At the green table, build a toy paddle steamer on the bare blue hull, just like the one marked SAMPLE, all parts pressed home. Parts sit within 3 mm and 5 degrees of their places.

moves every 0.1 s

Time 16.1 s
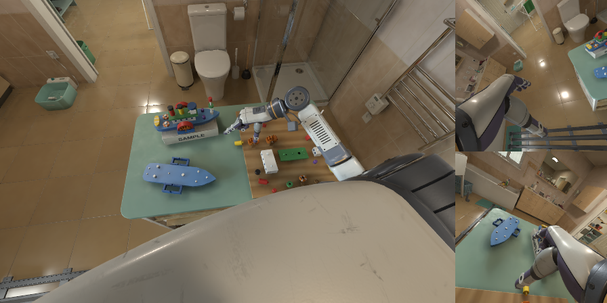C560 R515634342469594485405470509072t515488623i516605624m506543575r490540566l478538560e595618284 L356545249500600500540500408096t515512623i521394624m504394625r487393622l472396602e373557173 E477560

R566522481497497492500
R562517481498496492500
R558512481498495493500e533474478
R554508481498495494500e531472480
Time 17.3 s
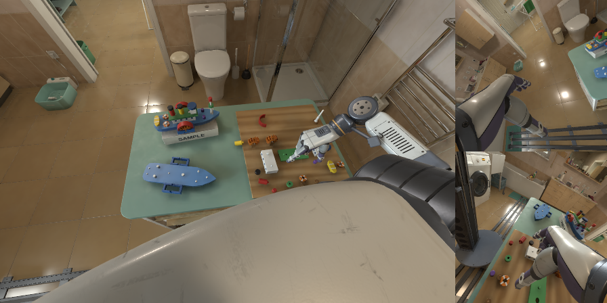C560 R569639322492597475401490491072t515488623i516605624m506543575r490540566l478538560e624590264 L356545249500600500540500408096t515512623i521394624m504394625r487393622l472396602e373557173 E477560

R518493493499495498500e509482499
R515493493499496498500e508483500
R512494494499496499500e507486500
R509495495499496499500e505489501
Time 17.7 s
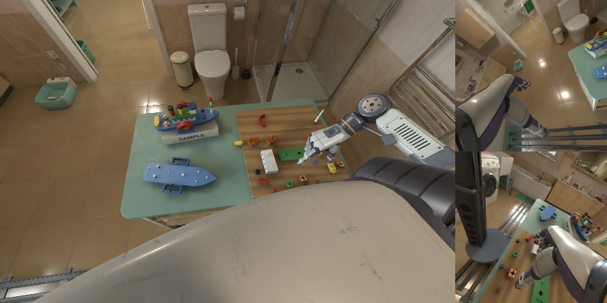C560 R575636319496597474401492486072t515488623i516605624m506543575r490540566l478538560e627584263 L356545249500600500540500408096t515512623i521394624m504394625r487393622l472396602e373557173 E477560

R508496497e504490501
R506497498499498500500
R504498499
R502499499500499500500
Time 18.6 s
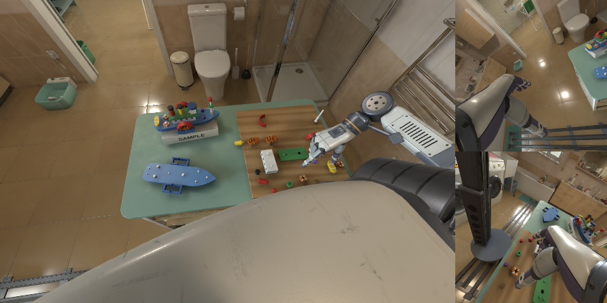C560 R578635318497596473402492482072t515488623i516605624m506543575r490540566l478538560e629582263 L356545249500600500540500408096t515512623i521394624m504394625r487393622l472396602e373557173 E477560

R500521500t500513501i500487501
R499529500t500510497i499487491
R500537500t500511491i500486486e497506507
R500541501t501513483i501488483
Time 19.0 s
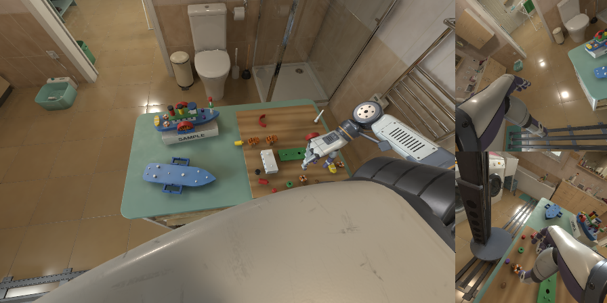C560 R578646318497596473402492482042t515506622i515583618m506543575r490540566l478538560e628584265 L356545249500600500540500408096t515512623i521394624m504394625r487393622l472396602e373557173 E477560

R500540500t501510485i501495491
R500537500t500504492i501497496
R500531500t500504497i500498499
R500525500t499502500i500498498m500500499l501501499
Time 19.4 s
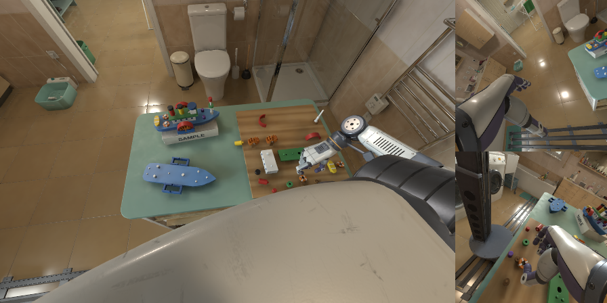C560 R578660318497596473402492482030t516515608i516577608m506543575r490540566l478538560e625588267 L356545249500600500540500408096t515512623i521394624m504394625r487393622l472396602e373557173 E477560

R500518500t500510498i501491497m500500497r500500497l501501498
R500512500t500501500i500498500m500500499r500500499l501500500
R499506500t501500499i500501501m500500501r500500501
Rt500497500l500500501
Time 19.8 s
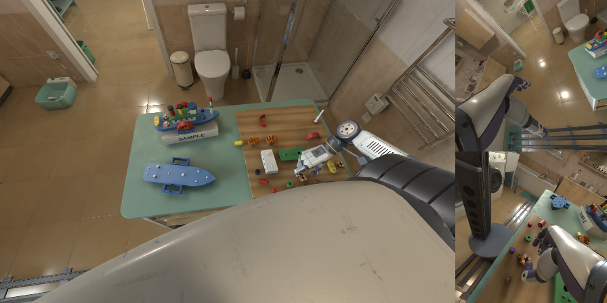C560 R578666318497596473402492482024t516520607i517573607m506543573r490540565l479539559e624591268 L356545249500600500540500408096t515512623i521394624m504394625r487393622l472396602e373557173 E477560

Rr500500501
R500500500
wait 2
R501504500
R501508500
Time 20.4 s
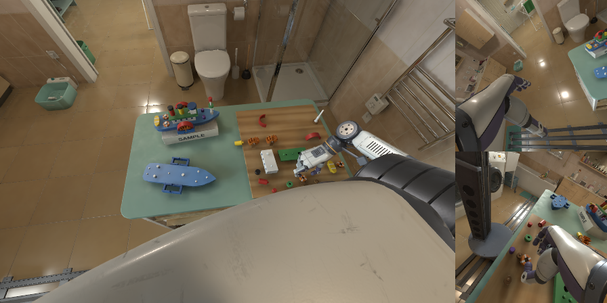C560 R578666318497596473402492482026t516519607i516575607m506543574r490540566l479539560e624591268 L356545249500600500540500408096t515512623i521394624m504394625r487393622l472396602e373557173 E477560

R501513501
R501515501
R501516501
R501515500500500501500t501505500i501495500
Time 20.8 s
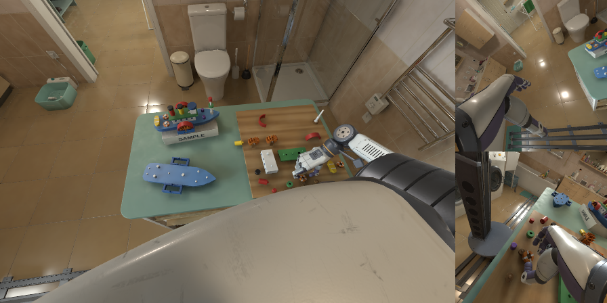C560 R578671318497596473402492482026t516519607i516575607m506543574r490540566l479539560e622594269 L356545249500600500540500408096t515512623i521394624m504394625r487393622l472396602e373557173 E477560

R500512500
R500509500i500495500
R500505500i500495500
Ri500495500
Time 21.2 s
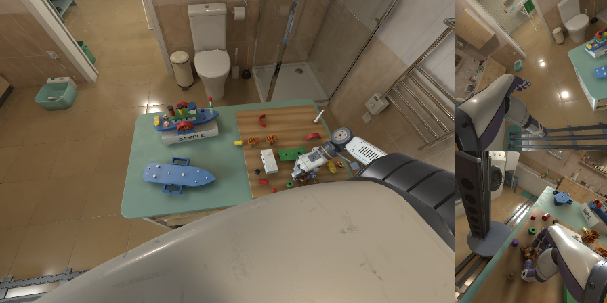C560 R579675318496596473402491482019t517523607i517570607m506543574r490540566l479539560e620596269 L356545249500600500540500408096t515512623i521394624m504394625r487393622l472396602e373557173 E477560

Rt500502499i501495500
R500500500t500503499i500495500
Rt500504500i500495500
Rt500500499i500499500
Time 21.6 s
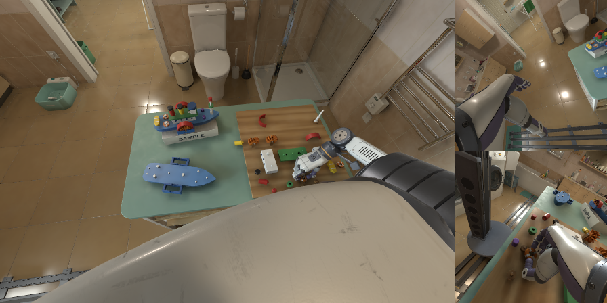C560 R579676318496596473402491482014t517526606i517564608m506543574r490540566l479539560e620597269 L356545249500600500540500408096t515512623i521394624m504394625r487393622l472396602e373557173 E477560

Rt500503499i500497498m500500498r500500498l500500499
Rt500506498i501494497m500500497r500500497l501500497
Rt500507498i501493496m500500497
Rt501507498i502491496m500500497r500500497
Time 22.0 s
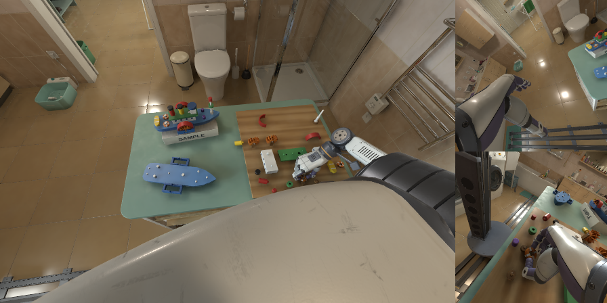C560 R579676318496596473402491482012t517527606i517565608m506543572r490540564l479539557e620596269 L356545249500600500540500408096t515512623i521394624m504394625r487393622l472396602e373557173 E477560

R500496500m500500497r500500497l501500497
R500490500m500500497
R496481500t500507497m500500497r500500497
R490474500500499500500m500500497r500500497l500500498e509485500
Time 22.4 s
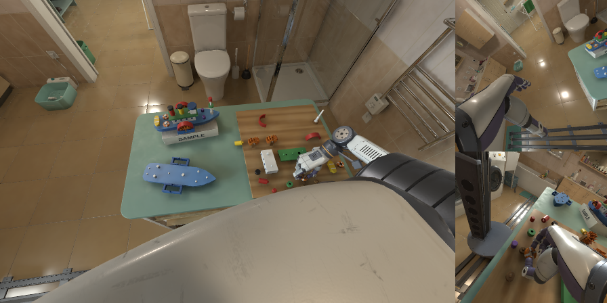C560 R579673318496596473402491482012t518527607i518565608m506543569r490540561l479539555e621595268 L356545249500600500540500408096t515512623i521394624m504394625r487393622l472396602e373557173 E477560

R477471501501498500500
R463473502501497500500m500500497r500501497l500501498
R450478504502496500500
R443484504502496500500
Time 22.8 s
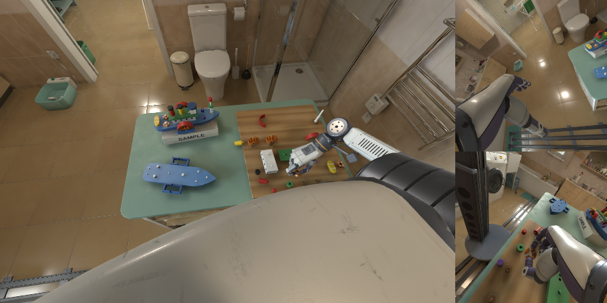C560 R566662319498597475403492478012t518527607i518565608m506543565r490540558l479540552e623592271 L356545249500600500540500408096t515512623i521394624m504394625r487393622l472396602e373557173 E477560

R440489504503495500500m500501498r500501499l500501499
R439493504503495500500
R440496504503495500500
R439498504504495500500m500501499r499501499l500501499
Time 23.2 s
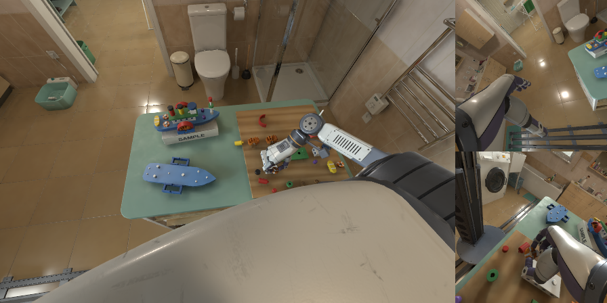C560 R543659320500598478404494471013t518527607i518565608m506544563r490541557l478541551e615600280 L356545249500600500540500408096t515512623i521394624m504394625r487393622l472396602e373557173 E477560

R439499504504494501500
R438499504504494501500
R438499504504494501500
R439500504504494501500
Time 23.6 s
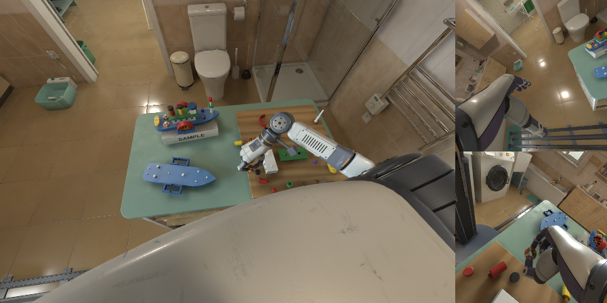C560 R519659322501599483407495463013t518527607i518565608m506545562r490542556l478542551e601611289 L356545249500600500540500408096t515512623i521394624m504394625r487393622l472396602e373557173 E477560

R439500504504493501500
R439500503504493501500
R440499503504494501500e447518519
R439499503504494501500
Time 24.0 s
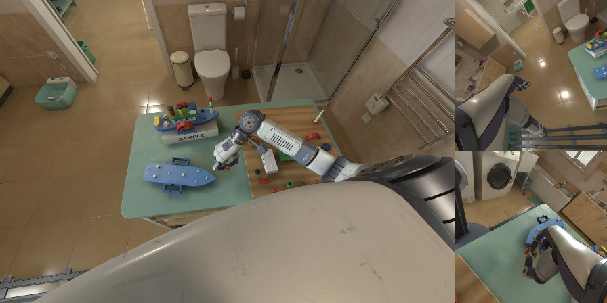C560 R495659323502599488411496455013t518527607i518565608m506545562r490542556l478542551e581619298 L356545249500600500540500408096t515512623i521394624m504394625r487393622l472396602e373557173 E477560

R439499504504494501500
R439500504504494501500
R440500504504494501500
R439500503504494501500
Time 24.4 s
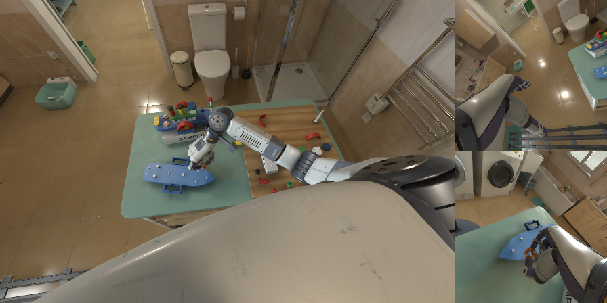C560 R472659324502600493415498447013t518527607i518565608m506545562r490542556l478542551e560622305 L356545249500600500540500408096t515512623i521394624m504394625r487393622l472396602e373557173 E477560

R439500504503494501500
R440500503503495501500
R441501504503496502500
R444502503503496502500
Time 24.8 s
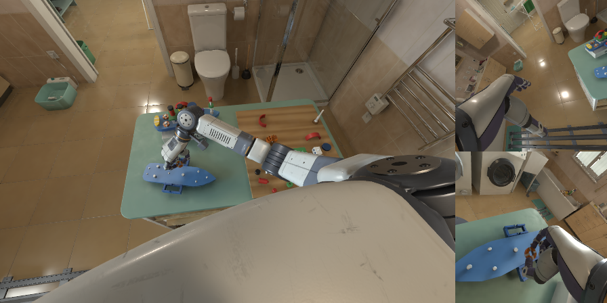C560 R448659326501600497419499441013t518527607i518565608m506545562r490542556l478542551e538618309 L356545249500600500540500408096t515512623i521394624m504394625r487393622l472396602e373557173 E477560

R450503503502497501500
R456504502502497501500
R465506502502498501500e468483505
R472507502e475482508
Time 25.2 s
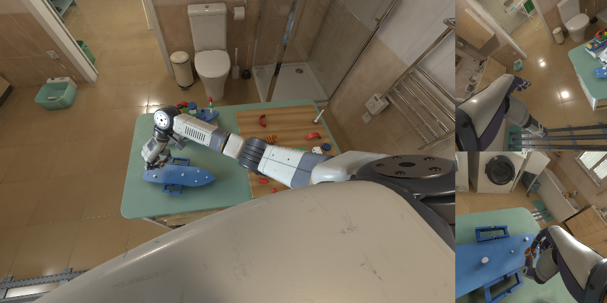C560 R432660326501600499422500438013t518527607i518565608m506545562r490542556l478542551e521612311 L356545249500600500540500408096t515512623i521394624m504394625r487393622l472396602e374557173 E477560

R482508502501499501500e484485508
R490509501e491492504
R496507500e497497502
hold
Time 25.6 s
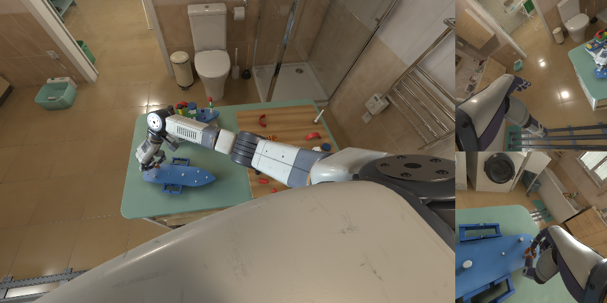C560 R426664327500600500422500437013t518527607i518565608m506545562r490542556l478542551e516608313 L356545249500600500540500408096t515512623i521394624m504394625r487393622l472396602e374557173 E477560

hold
hold
R501502501500500498500
R501503502499499497500e495493504
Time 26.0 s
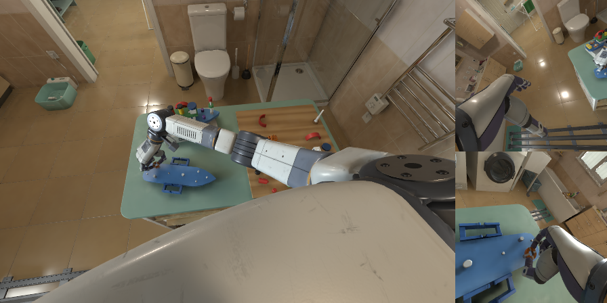C560 R426664327501600500422501437013t518527607i518565608m506545562r490542556l478542551e516607313 L356545249500600500540500408096t515512623i521394624m504394625r487393622l472396602e373557173 E477560

R500504501499499497500e495492505
R500505501e498494505
R500505500e500496503
R501505500e500497503
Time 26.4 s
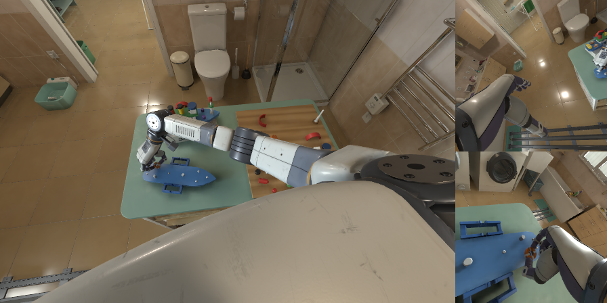C560 R426666327503600499423502436013t518527607i518565608m506545562r490542556l478542551e514605315 L356545249500600500540500408096t515512623i521394624m504394625r487393622l472396602e374557173 E477560

R500506500e500497502
R500508500e499498502
R500509500e498498501
R500509500e498498501
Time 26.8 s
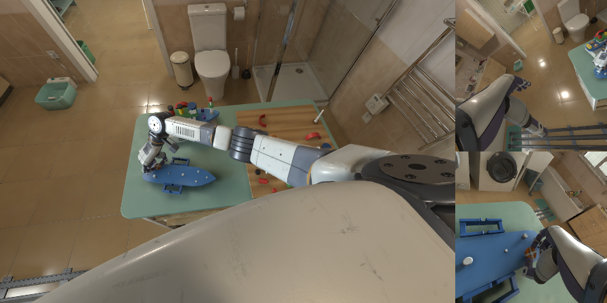C560 R426669327503600499423502436013t518527607i518565608m506545562r490542556l478542551e514604315 L356545249500600500540500408096t515512623i521394624m504394625r487393622l472396602e373557173 E477560

R500506500
hold
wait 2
Rt499503499i500495498r500501500
Rt501500500i500499500r500500499
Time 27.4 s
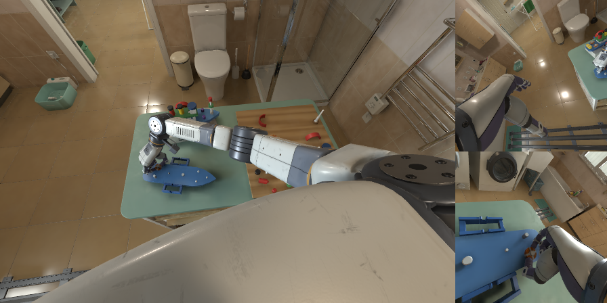C560 R426670327503600499423502436013t518527607i518565608m506545562r490542556l478542551e514604316 L356545249500600500540500408096t515512623i521394624m504394625r487393622l472396602e373557173 E477560

Rt500498500i500502500r500499500
Rt500495501i500504500r500499500
Rt499492501i500508499m500499503r500499502l500499501
Rt499494499i499507499m500499506r500501504l501497503
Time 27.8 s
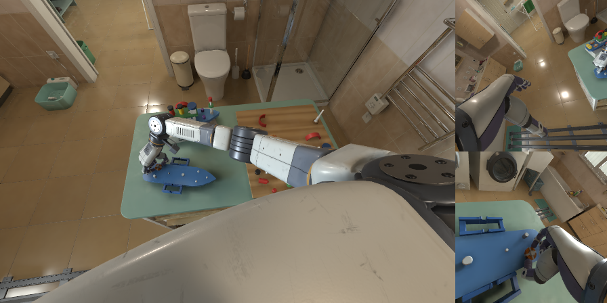C560 R426670327503600499423502436020t518523608i518569608m506545563r490541556l478542551e514604316 L356545249500600500540500408096t515512623i521394624m504394625r487393622l472396602e373557173 E477560

Rt499498499i499504500m500500507r500499505l500499504
Rt499501499i499500500m500500506l500499503
R500496500m500500506r500499506l500499506
R500489500m500499505e505494509
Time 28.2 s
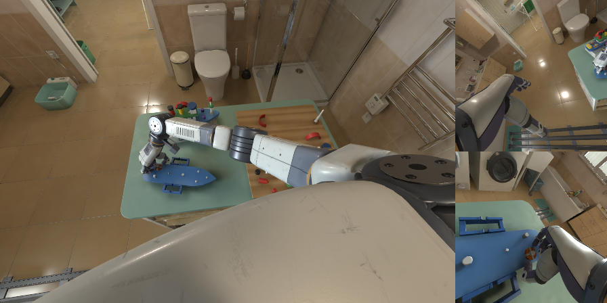C560 R426670327503600499423502436023t517521607i517573608m506544571r490540562l478539556e514604316 L356545249500600500540500408096t515512623i521394624m504394625r487393622l472396602e373557173 E477560

R501478501499502499500t500498500i500503500e509490514
R503467501497504498500r500500502e511489516
R513460502493509495500e520492517
R529458503489515491500
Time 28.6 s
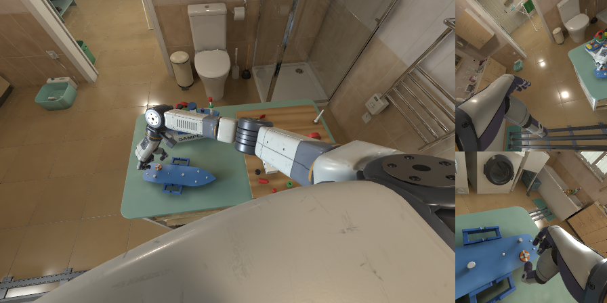C560 R428659327506600495420502441026t517519607i517575608m506543574r490540566l478539559e519600321 L356545249500600500540500408096t515512623i521394624m504394625r487393622l472396602e374557173 E477560

R545464504486521488500
R554474504484524486500l501500500
R559484504483525485500
R558491505483526484500
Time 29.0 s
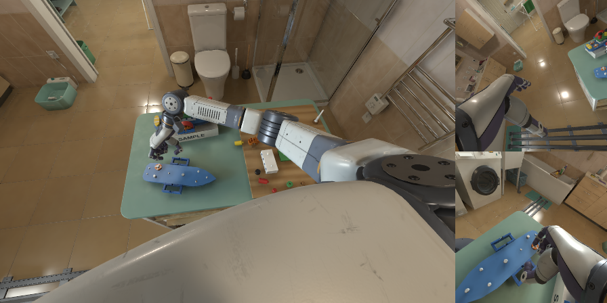C560 R447647328518595473406508466026t517519607i517576608m506543574r490540566l479539559e537601327 L356545249500600500540500408096t515512623i521394624m504394625r487393622l472396602e373557173 E477560

R554496504483525484500
R551499504484525483500
R549501504484525483500e543498499
R549502504485525482500
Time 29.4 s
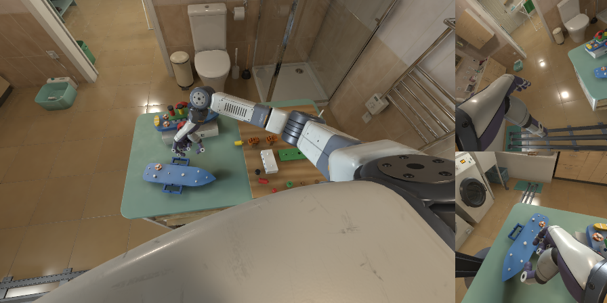C560 R465646329523583450403522492026t517519607i517576608m506543574r490540566l479539559e556602327 L356545249500600500540500408096t515512623i521394624m504394625r487393622l472396602e373557173 E477560

R549502504485525482500
R547502503486525482500
R547503503486526482500
R545502503487525482500
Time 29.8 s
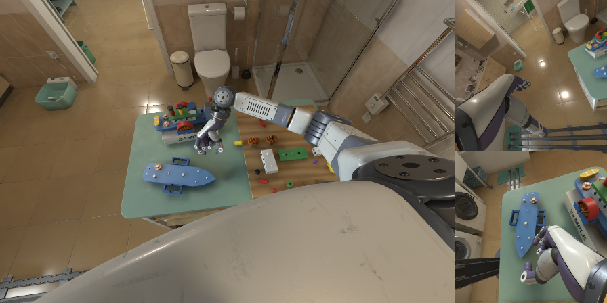C560 R484646330520566428413546518026t517519607i517576608m506543574r490540566l479539559e571600325 L356545249500600500540500408096t515512623i521394624m504394625r487393622l472396602e373557173 E477560

R545502503487525481500
R545502502488525480500
R545502502488525480500
R546502502489525480500
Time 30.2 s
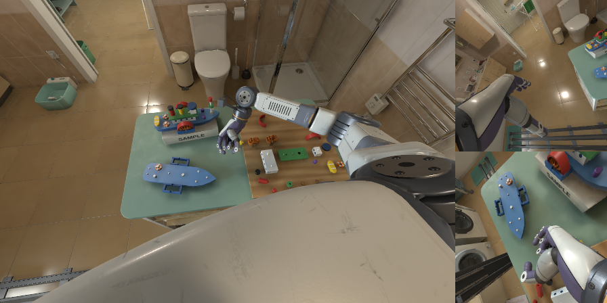C560 R503646330505548412441572536026t517519607i517576608m506543574r490540566l479539559e586597322 L356545249500600500540500408096t515512623i521394624m504394625r487393622l472396602e374557173 E477560

R545501502489525480500
R545501501490525479500
R535501501492519483500
R520501501496510491500
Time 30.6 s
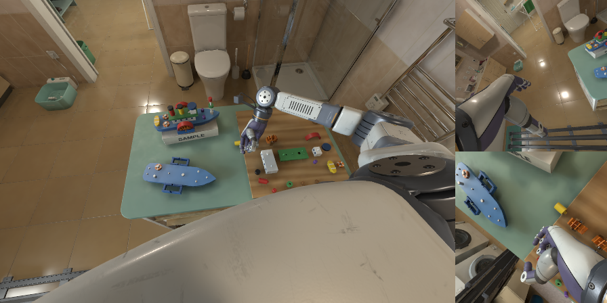C560 R517646331488538408471587540026t517519607i517576608m506543574r490540566l479539559e598591318 L356545249500600500540500408096t515512623i521394624m504394625r487393622l472396602e373557173 E477560

R505500501499503497500
hold
R499500500
R503500500499501499500
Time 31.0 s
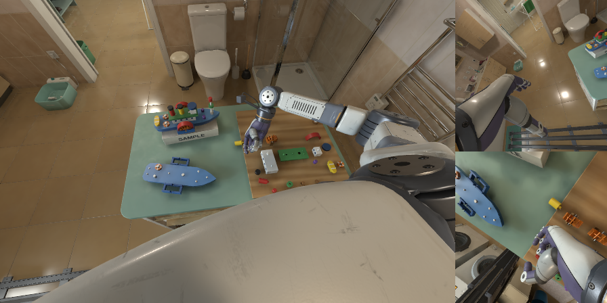C560 R520646331485537408478589539026t517519607i517576608m506543574r490540566l479539559e599590317 L356545249500600500540500408096t515512623i521394624m504394625r487393622l472396602e374557173 E477560

R517500500497509492500e512489497
R533501500494518484500
R543500500493524479500
R546500500493525478500
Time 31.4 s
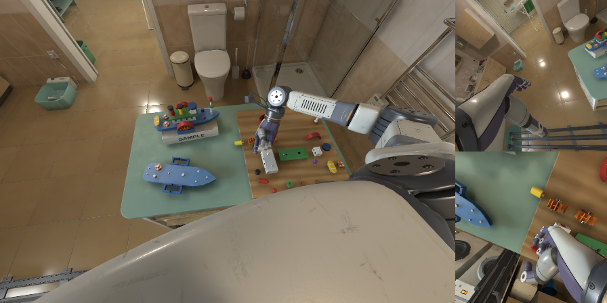C560 R530646331474535410501593536026t517519607i517576608m506543574r490540566l479539559e605585315 L356545249500600500540500408096t515512623i521394624m504394625r487393622l472396602e374557173 E477560

R546499500494525478500
R546500500494524477500
R546499500495524477500
R546499499495523477500
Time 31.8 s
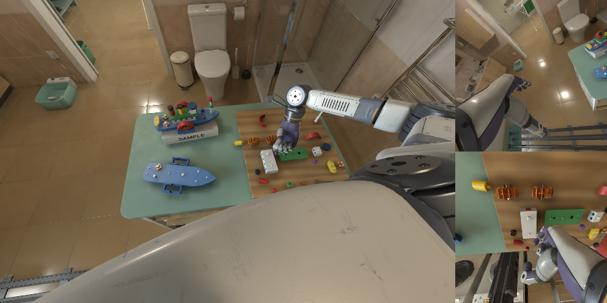C560 R547646332456539419539589522026t517519607i517576608m506543574r490540566l479539559e614575310 L356545249500600500540500408096t515512623i521394624m504394625r487393622l472396602e373557173 E477560

R546498499496523477500
R547499499497523476500
R548498499499523475500
R549498499499523475500
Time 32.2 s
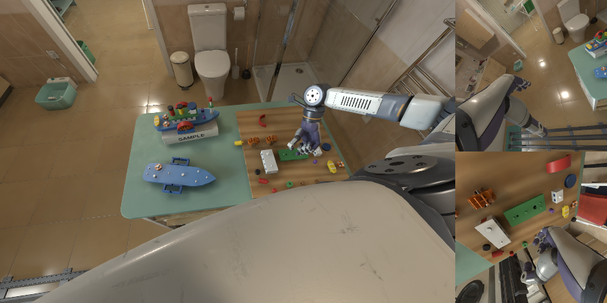C560 R562646332447550431565576505026t517519607i517576608m506543574r490540566l479539559e620566305 L356545249500600500540500408096t515512623i521394624m504394625r487393622l472396602e373557173 E477560

R549498499500522475500
R551498499501522474500
R553498500502522474500
R554500500503522474500
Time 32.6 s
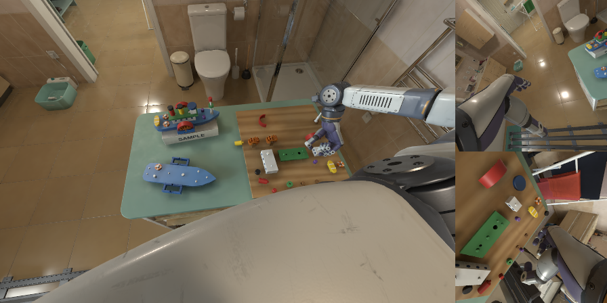C560 R584646333450571450586546479026t517519607i517576608m506543574r490540566l479539559e624558301 L356545249500600500540500408096t515512623i521394624m504394625r487393622l472396602e373557173 E477560

R557503499504521474500
R559506499505520474500
R560511499505519475500
R557518499506517477500
